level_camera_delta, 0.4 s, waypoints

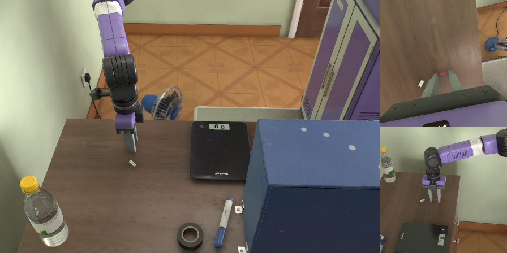R -165 791 707, 0 100 0, 1 0 100, 30. Camera 1563, 0 71 70, 100 0 0

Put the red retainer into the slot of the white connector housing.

R500501500500500500494
